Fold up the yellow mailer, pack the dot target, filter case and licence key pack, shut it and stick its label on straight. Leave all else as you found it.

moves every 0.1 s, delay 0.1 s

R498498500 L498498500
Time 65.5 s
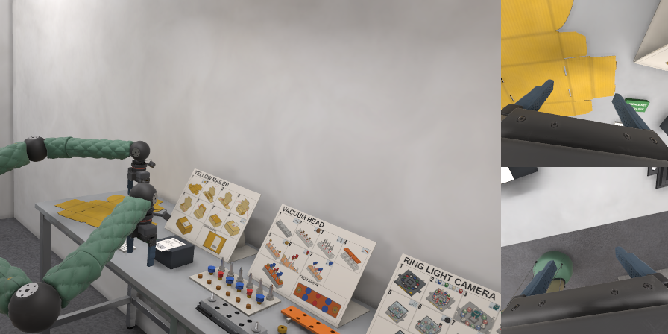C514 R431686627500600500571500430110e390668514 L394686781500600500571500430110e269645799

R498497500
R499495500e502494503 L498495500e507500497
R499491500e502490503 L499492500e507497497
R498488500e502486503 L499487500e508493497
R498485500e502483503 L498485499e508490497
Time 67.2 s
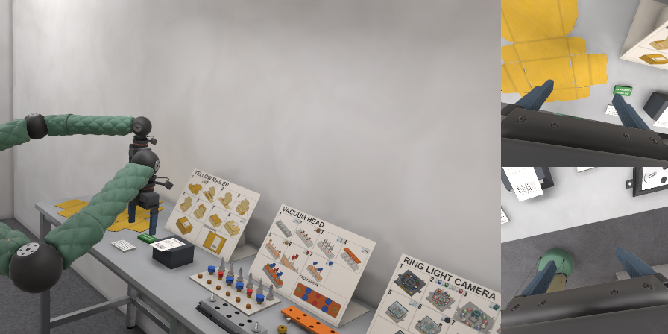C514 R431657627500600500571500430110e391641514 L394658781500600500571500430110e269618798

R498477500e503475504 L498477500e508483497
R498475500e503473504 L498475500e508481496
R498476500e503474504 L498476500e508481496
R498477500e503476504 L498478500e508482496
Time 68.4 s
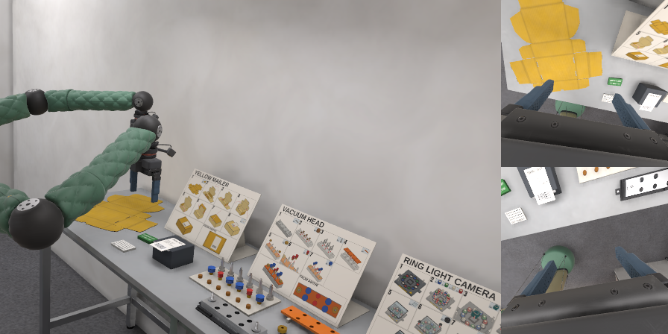C514 R431630627500600500571500430110e391613514 L394630781500600500571500430110e269591799

R498475500e503473504 L498475500e509480496
R498476500e503473504 L498475500e509480496
R498475500e503473504 L498476500e509480496
R498474499e503473504 L498475500e509480495
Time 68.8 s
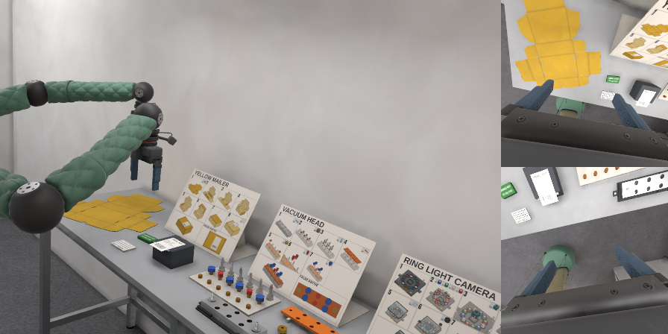C514 R431620627500600500571500430110e391603514 L394620781500600500571500430110e268581799

R498476499e503474504 L498477500e509482495
R498477500e503476504 L498478500e509484495
R498480500e503477505 L498480499e510486496
R498479500e503476504 L498479500e510484496
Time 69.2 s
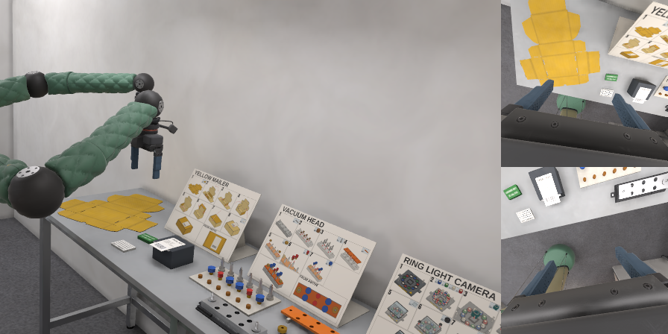C514 R431611627500600500571500430110e390594514 L394611781500600500571500430110e268571798

R498476500e503473504 L498476500e509481496
R498474500e503472504 L498474500e509480495
R498477500e503475504 L498477499e510483495
R498477500e503476505 L498478500e510483495
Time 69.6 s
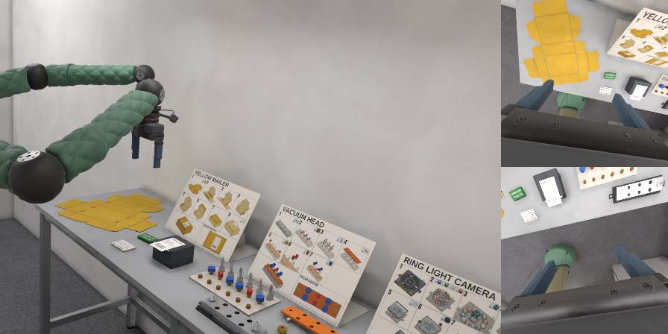C514 R431602627500600500571500430110e390585514 L394602781500600500571500430110e268563799

R498479500e503476504 L498480500e510484496
R498480500e503475504 L498481500e509484496
R498482500e502475503 L498482500e509484496
R498484500e502479503 L498484500e510487496
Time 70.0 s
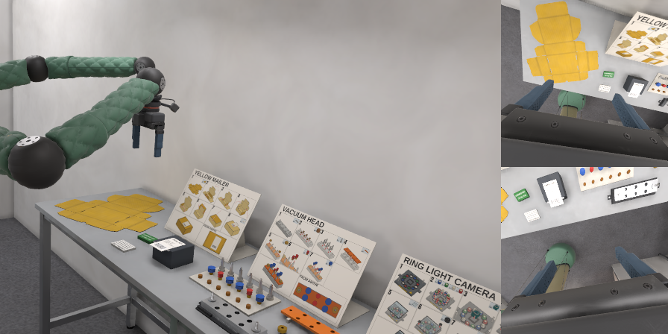C514 R431594627500600500571500430110e390577513 L394594781500600500571500430110e268554799

R498487500e503484504 L498488500e509493496
R498492500e503489505 L498492500e510497495
R498494500e504493505 L498495500
hold
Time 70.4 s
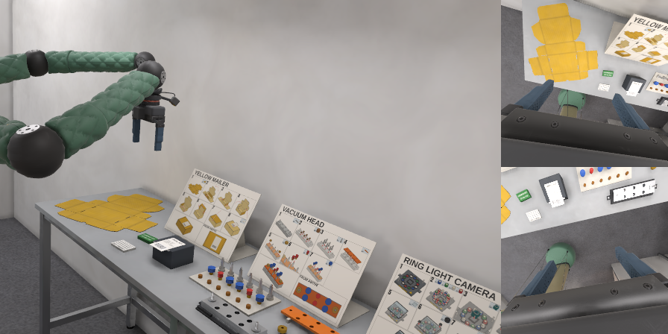C514 R431589627500600500571500430110e390572513 L394590781500600500571500430110e268549799

hold
hold
hold
B501499501
B503496503
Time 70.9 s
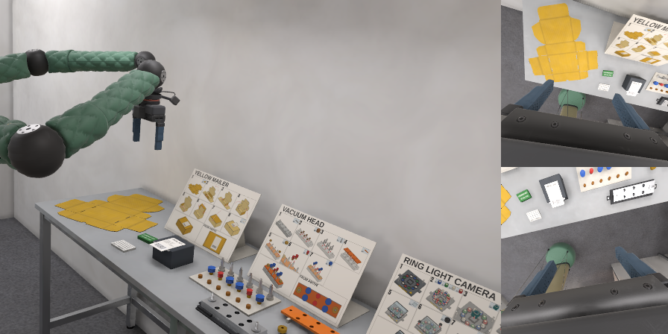C514 R431589627500600500571500430110e390571513 L394590781500600500571500430110e268548799

B507491507
B512486512
R501500500 B517480517
B521476521
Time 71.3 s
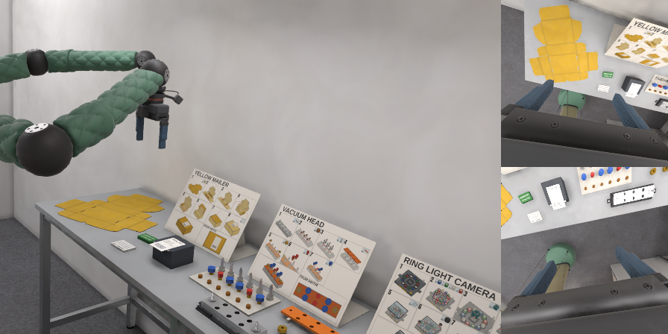C514 R435588631500600500573500431110e397571516 L395589784500600500573500431110e270549799

B525471524
B528467527
B529466529
B532463533
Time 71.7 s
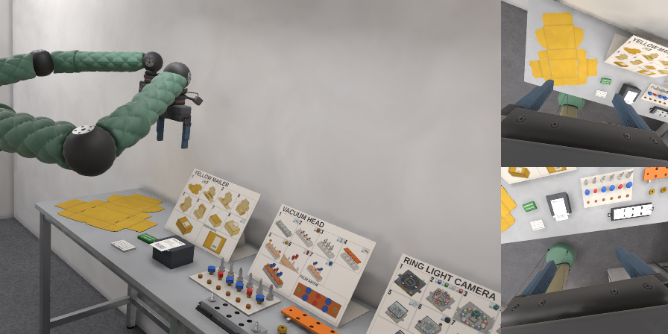C514 R451589644500600500577500436110e419571527 L401590794500600500577500436110e274549800

B533462533
B535460534
B534462533
B533462532
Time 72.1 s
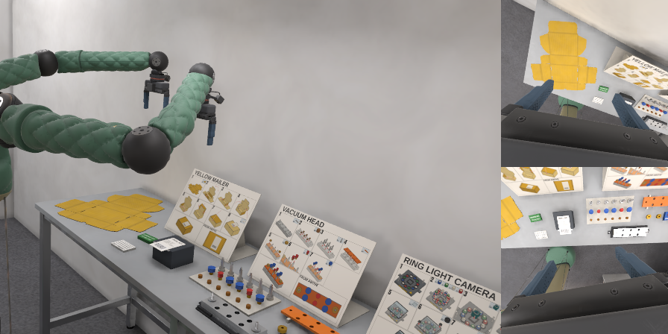C514 R469589663500600500583500444110e449571544 L404589808500600500583500444110e277548803

B531464530
B528467528
B526470526
B523474522
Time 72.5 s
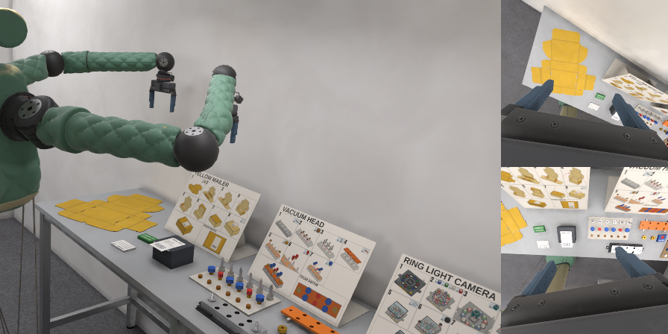C514 R485589684500600500587500451110e475571563 L408590822500600500587500451110e281548805

B518479518
B513484513
B509489509
B504495504
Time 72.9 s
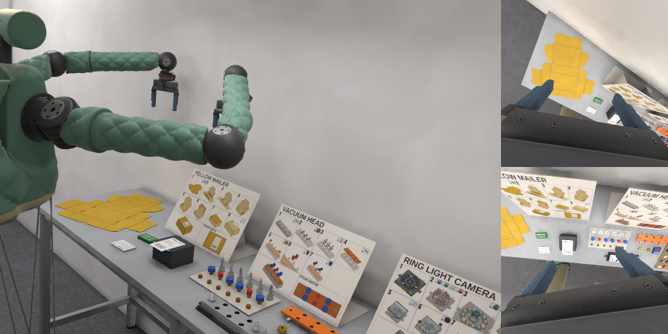C514 R494589697500600500590500456110e491571575 L409590831500600500590500456110e283548807

hold
hold
hold
hold
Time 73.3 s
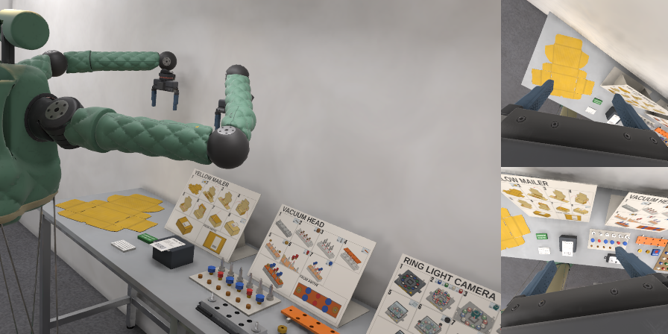C514 R494588698500600500590500457110e493572577 L409589831500600500590500457110e284548807

hold
hold
hold
hold
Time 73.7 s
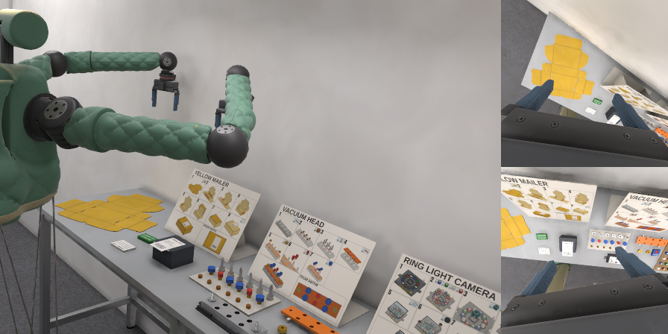C514 R495589698500600500590500457110e493571577 L410590832500600500590500457110e285548807

hold
hold
L486522493500500497460
L474545486500499494460
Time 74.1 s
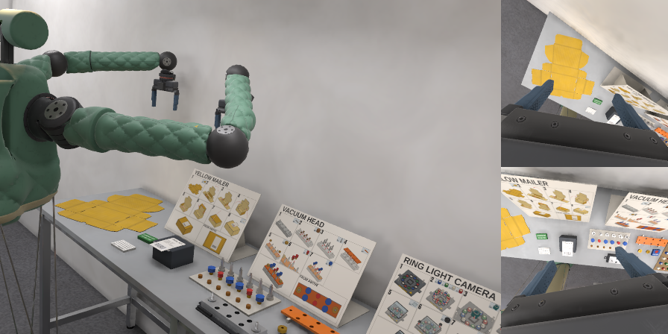C514 R494589698500600500590500457110e493571577 L409589831500600500590500457110e284548807

L465558484499499492460e455538511
L465556483499499491460e456537508
R498498499 L466556483499499491460e458537505
L468556481499499492460
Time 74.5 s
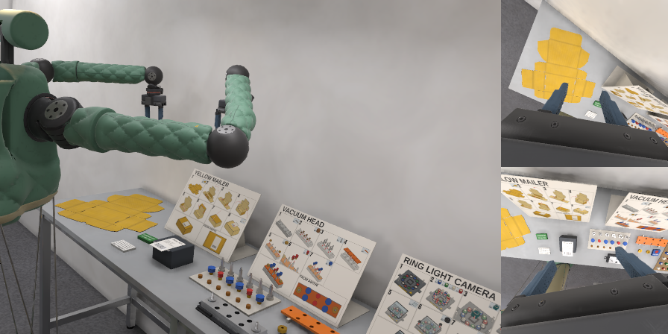C514 R494589698500600500590500457110e493571577 L398610826510600499590491458051e265561812

L469554482499500492470
L469554483499500492500
L467556483499499492500e460537495
L467555483499499492500e461536493
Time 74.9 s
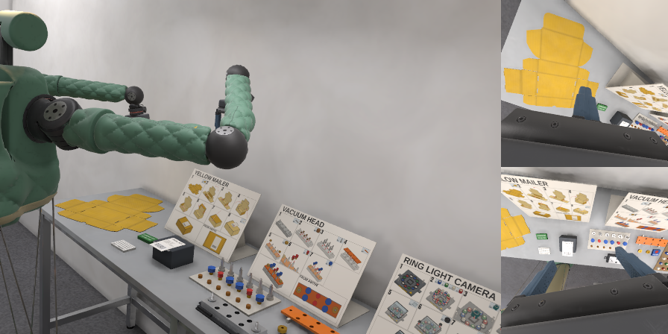C514 R495589698500600500590500457110e493572577 L385634819521598498589480459000e246576813

L466555483499499492500e462535491
L466558483499499492500e463538489
L468554484499499491500e464534487
L469553484499500492500e466531486
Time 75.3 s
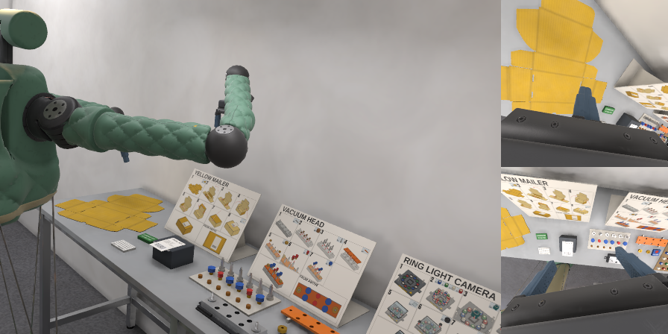C514 R495589698500600500590500457110e493572577 L371658813532595497587469461000e227590809

L468555483500500492500e467532484
L468555483500499492500e467532482
L467554483499499492500e467531480
L469551485499499492500e472527481
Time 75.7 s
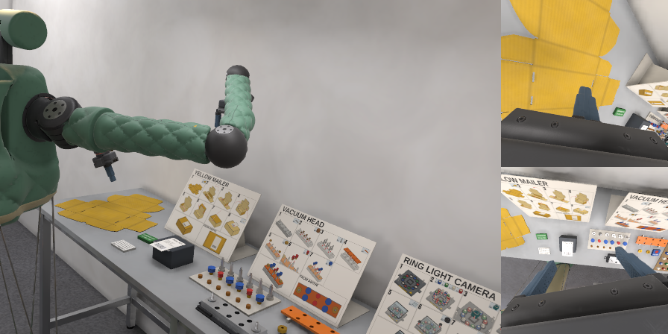C514 R495589698500600500590500457110e493572577 L358681807543590497583459462000e211603803

L480532490
L492510496500500498500
hold
hold
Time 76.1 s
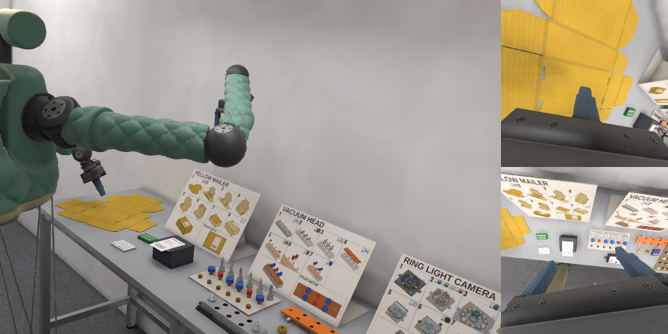C514 R494589698500600500590500457110e493572577 L350695803549587496580453463000e202609797

hold
hold
R496496499
R495495498 L497497499
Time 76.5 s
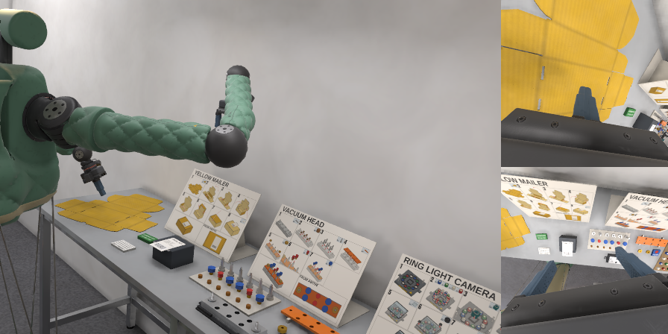C514 R495589698500600500590500457110e493572577 L350695803549587496580453463000e202609797

hold
hold
R498498499
hold
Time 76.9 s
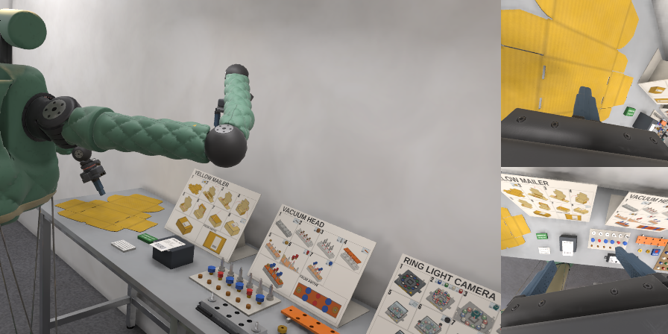C514 R494588698500600500590500457110e493572577 L349694803549587496580453463000e201609797

hold
R497498500
R495499502
R492501505501501502500
R489502509502501504500
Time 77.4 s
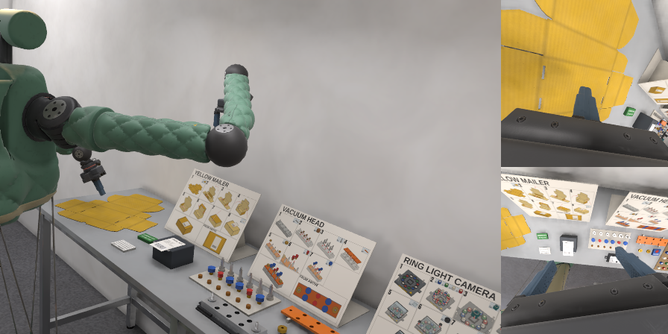C514 R493588699500600500590500457110e493571577 L350694803549587496580453463000e201609797

R485503513502502505500
R480505517502503506500
R474507521503503508500
R470507524503504510500
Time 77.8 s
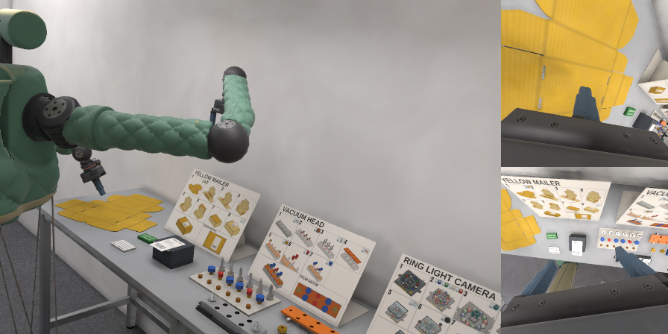C514 R487591705492600503588509454110e494569580 L350694803549587496580453463000e201609797

R465508526503506511500
R460509529503507513500
R455510531502508515500
R451510533501510518500
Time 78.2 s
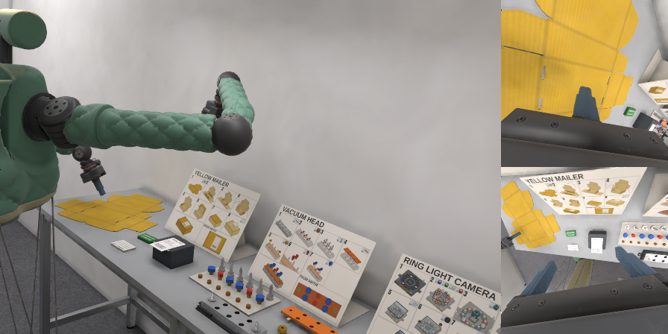C514 R473595717476597509581525447110e496565587 L350694803549587496580453463000e201609797

R447510534500512520500e505485532
R444510535498514521500e505486534
R441509535496515523500e505489538
R438509536494517525500e504491542
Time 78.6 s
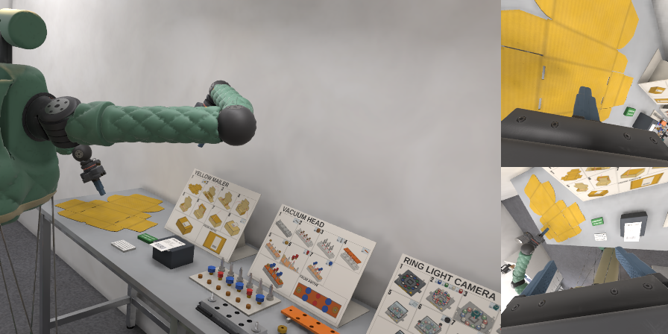C514 R452600733452587514561544434110e498560598 L350695803549587496580453463000e202609797

R437509537491520526500e503492545
R437509538488522527500e502495548
R437509539485523528500e502499550
R439511540482525529500e501503551
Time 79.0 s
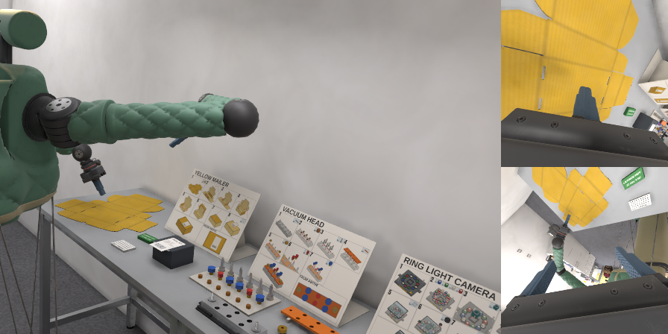C514 R427605749428566521521549415110e500557613 L350694803549587496580453463000e201609797

R442514540478527529500e499505553
R445519540475528528500e497510556
R449524540472528527500e496514556
R452530540469529527500e495519556
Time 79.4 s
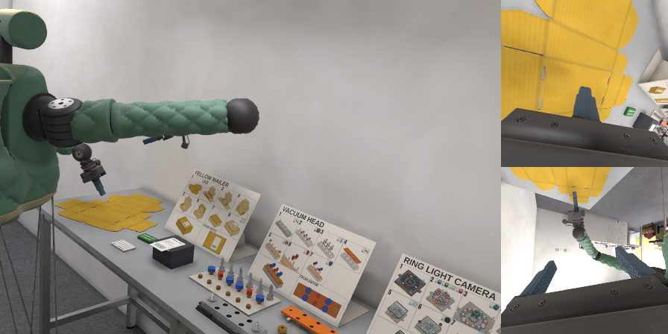C514 R405612767416542534471518406110e500558633 L350694803549587496580453463000e202609797

R457536538467530526500e492523556
R460542534465531525500
R464545532463532523500
R469542529464531521500
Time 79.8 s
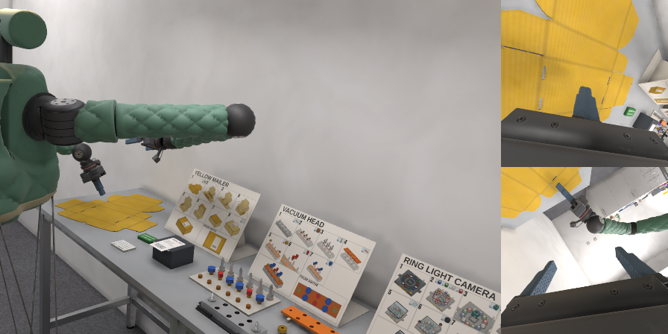C514 R388628783420531552439459432110e499565653 L349695803549587496580453463000e201609797

R474537526466530518500
R477537522466531517500
R480536517468531515500
R481539511468530514500
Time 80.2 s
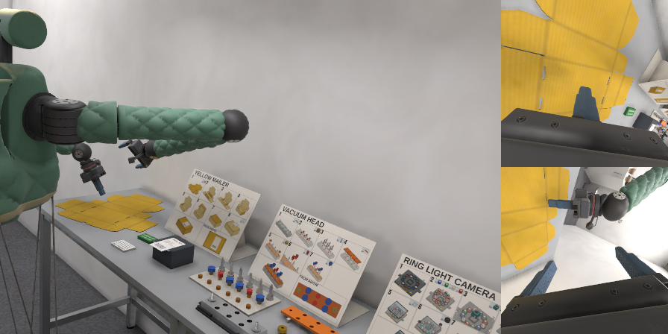C514 R378645794437540566439421489110e494573671 L349695803549587496580453463000e201609797

R481541504469530512500e481515540 Le504502502
R482542497470529510500e480513539
R483541491471528508500e479514537
R484540485472528507500e479516534
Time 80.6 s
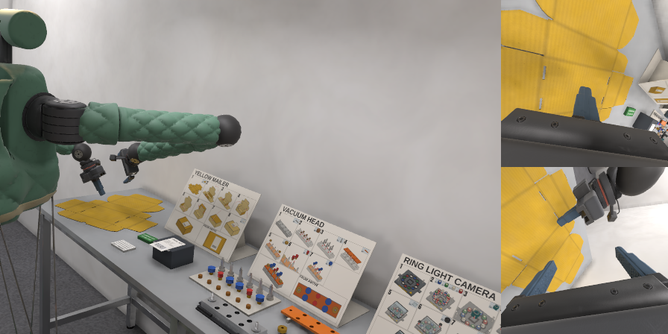C514 R370662796456560567462420547110e488581686 L349695803549587496580453463000e201609797

R485538479474527505500e479515532
R485536475475525503500e480513530
R487532473477523501500
R487528470478522500500
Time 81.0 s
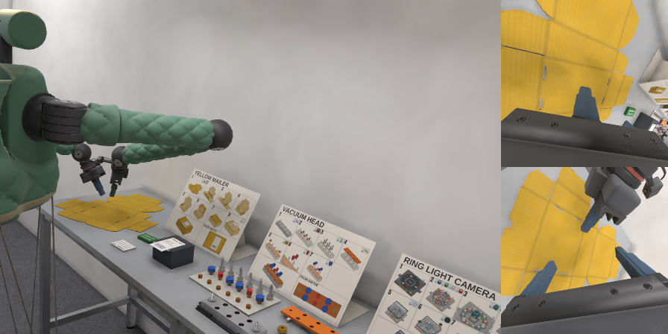C514 R364678788473580554493443582110e481588698 L349695803549587496580453463000e201609797

R488526468480521498500
R489521468482519497500
R490517468483517496500
R492514469485515496500
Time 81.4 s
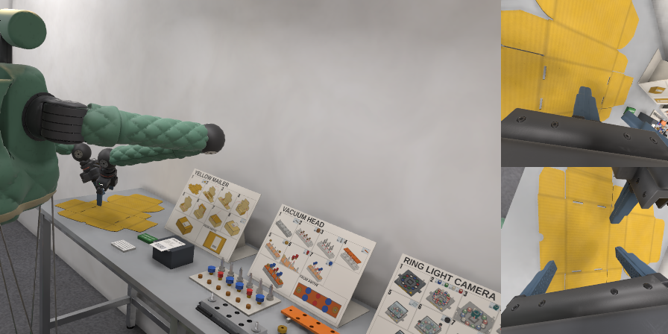C514 R358689776488593535519467593110e474594707 L349695803549587496580453463000e201609797

R493511472487513495500
R494509474489511495500
R495506477490509496500
R496504480492508496500
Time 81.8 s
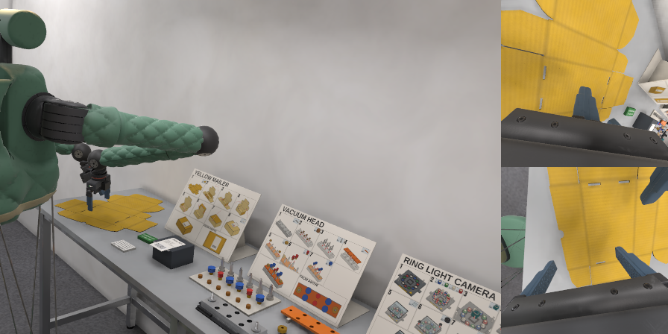C514 R355694765499598519534483592110e468598713 L349695803549587496580453463000e201609797

R497502484494506497500
R498501487496505497500
R498501491497503498500
R499500494
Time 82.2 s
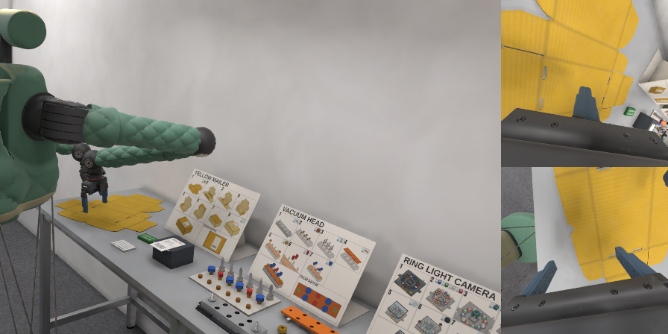C514 R353695759504599511542488590110e465600716 L349695803549587496580453463000e202609797

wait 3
R500499499
hold
R501500499
R503500499
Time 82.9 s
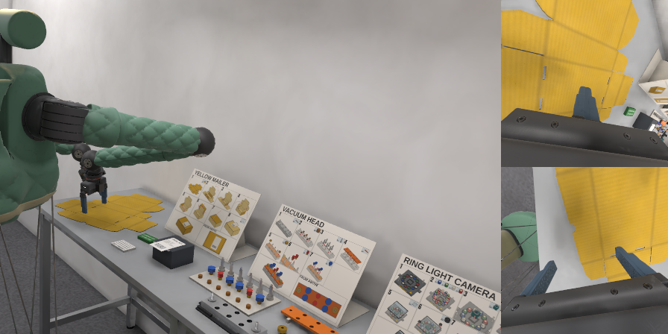C514 R353695759504599510542489590110e464600717 L349695803549587496580453463000e202609797

hold
hold
R500499498
hold
R499502499500501500460 L504504498500500499500
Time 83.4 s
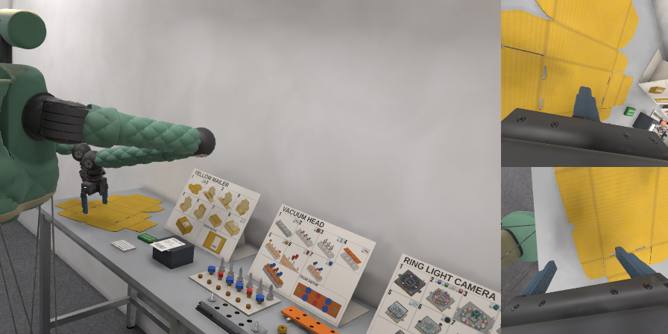C514 R354695759504599510542489590110e464600716 L349695803549587496580453463000e202609797

R492514502500501500460 L517525495499500497500
R486526504500500500460 L527543492499500496500
R486528505500500500460 L523543492499500497500e528530503
R490523504500500500468 L513530496e519518502
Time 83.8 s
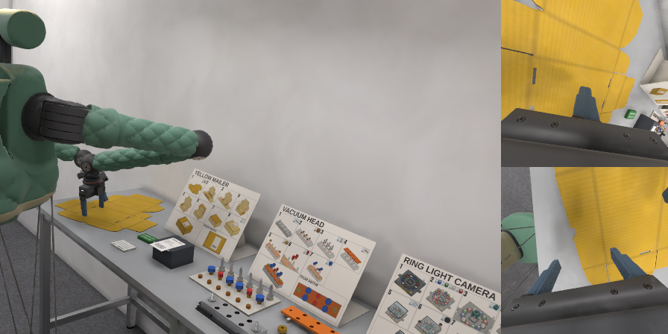C514 R351701760504599509542490590082e461605718 L355704802552585495578450463000e207616797

R495518501 L504518498e511511501
R498514498 L500514497e508509500
R500507497 L500507497
R501501499
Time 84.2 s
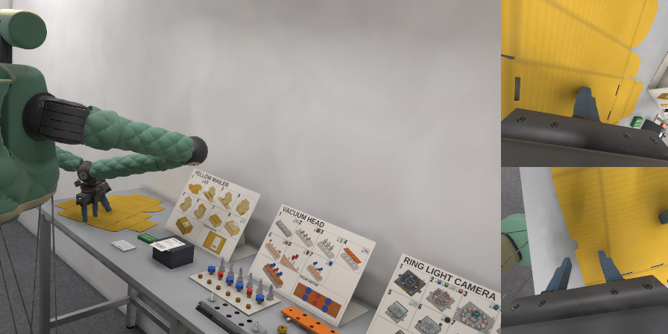C514 R348710761505599509542490590050e457611720 L358713801554584494577448463000e211621797

L500505497
hold
hold
R500500499 L500506497
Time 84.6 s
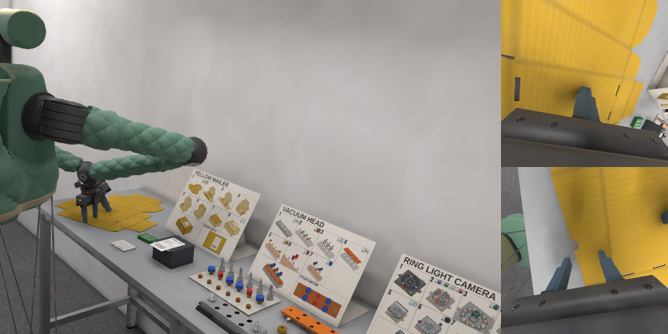C514 R348711761504599509542490590050e457611720 L358713801554584495577448463000e211621797

R501505499 L500509497
R503511500 L500513497
R504509503
R504504507 L500514497
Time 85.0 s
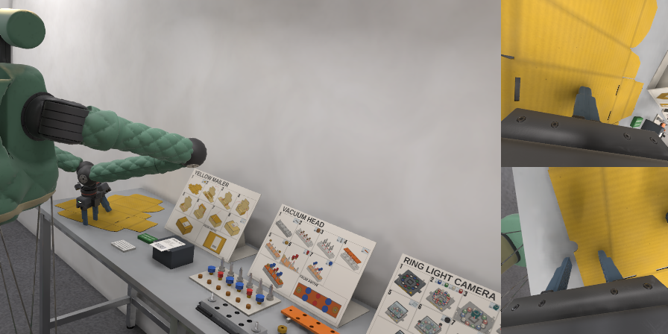C514 R349714761505599509542490590050e457612720 L358713801554584495577448463000e211621797

R505501510
R505501510
R504500507
hold
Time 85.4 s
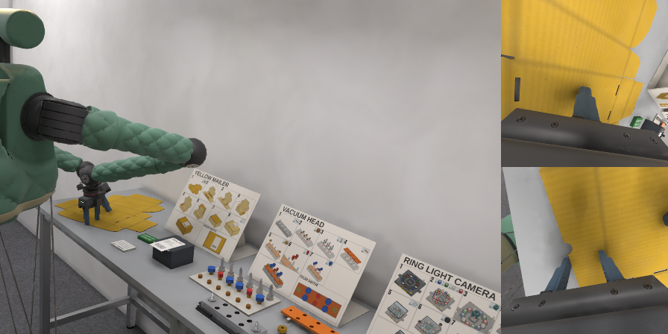C514 R350714764504600508542491590052e457612720 L358713801555584494577447463000e211621797

R503498505502501499500
R503496505
R503493505
R503489506
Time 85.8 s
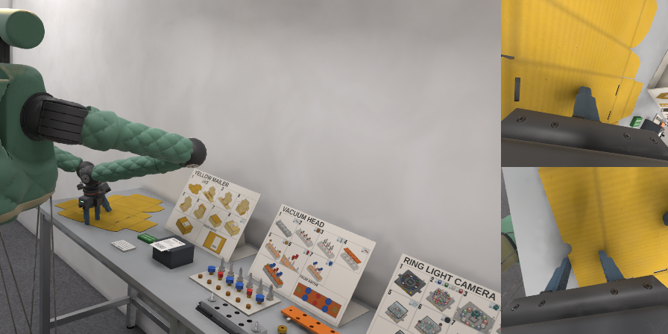C514 R350714764504600507542492590053e457612720 L358713801555584494577447464000e211622797

R504487507
R504485508
R505484510
R504484509
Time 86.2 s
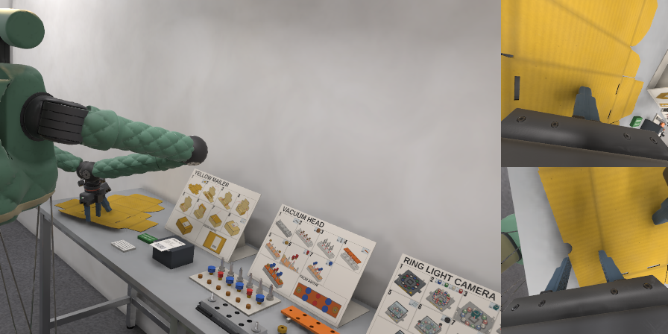C514 R350709765504600507542492590052e458610720 L358713801555584494577447464000e211621797

R503494498e502495500
R501508486
R502517483
R505517489
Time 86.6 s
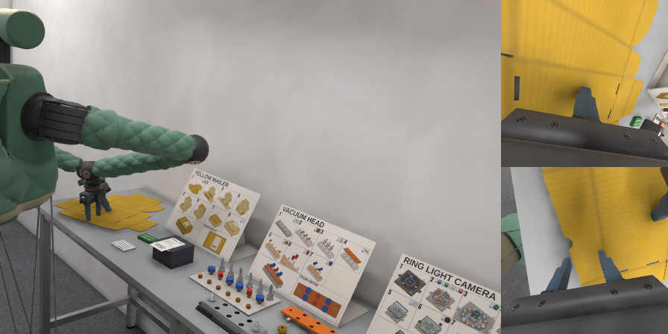C514 R351710762505600509543490590050e459609719 L358713801555584494577447464000e211622797

R506510498
R505502504
R503491506
R503485505
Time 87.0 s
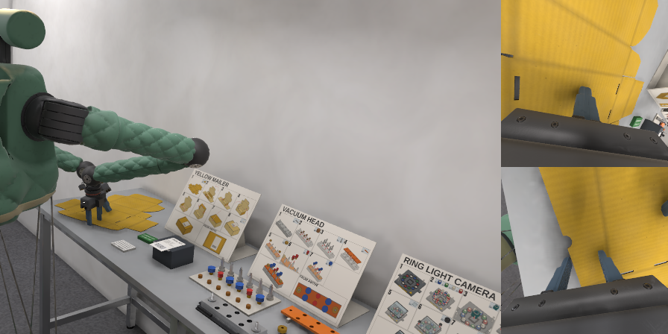C514 R353713762505599509543490590050e460612718 L358713801555584494577447464000e211621797

R504480507
R507477513e503484502
R510477520e503481503
R513480526502500502468
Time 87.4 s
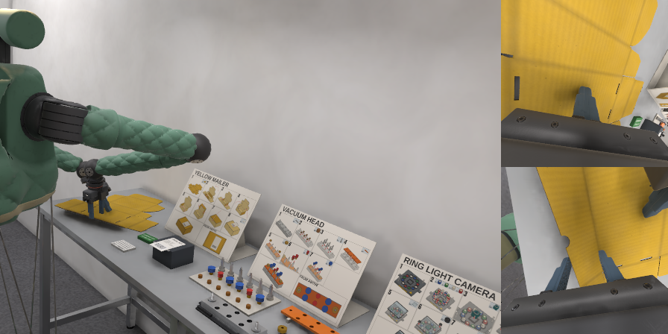C514 R354705765504600508542491590052e461607718 L358713801555584494577447464000e211622797

R521487534506501510500
R527496536509501518500
R532499538511501521500e535511456
R530502537511500519470e527511463
